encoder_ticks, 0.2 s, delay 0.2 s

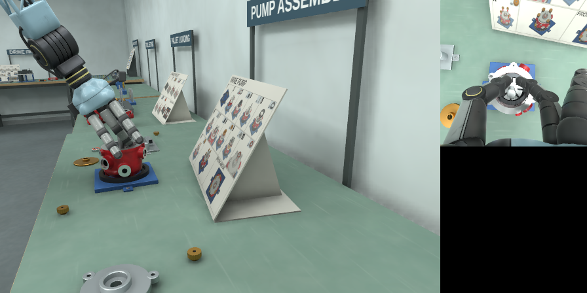R joints 67 27 48 141 44 -13 22, 564 -178 117, 50 -4 -86, -8 -100 0, 7, tips 0 -16 176, 30 120 161, 0 14 178, -30 122 160. Torso joints 528. Base. Camera 437 -1064 338, 40 87 -28, 90 -42 -2
2815,2358,2598,3654,2548,1904,2293,7,0,-16,176,30,120,161,0,14,178,-30,122,160,528,0,0,2048

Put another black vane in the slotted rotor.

2653,2295,2427,3629,2652,1997,2232,7,0,-16,176,30,124,157,0,14,178,-30,124,157,527,0,0,2048
